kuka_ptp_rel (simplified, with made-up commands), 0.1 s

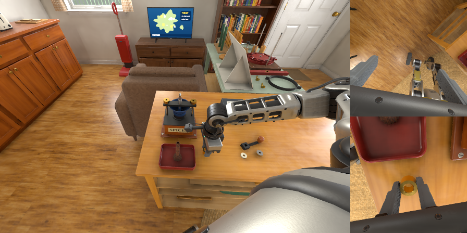R joints 54 70 -87 121 -117 71 -12, 316 -285 43, 0 0 -100, 92 -39 0, 29. L joints -25 136 38 94 131 -90 30, 417 288 426, 0 0 -100, 0 -100 0, 110. Torso joints 453. Base. Head -27 46. Camera 112 -36 547, 62 -31 -72, -45 -89 0

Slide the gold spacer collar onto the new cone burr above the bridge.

R: PTP_REL {A1 2.67, A2 1.77, A3 2.53, A4 2.85, A5 3.77, A6 3.64, A7 0.12}
R: GRIP(23.5)
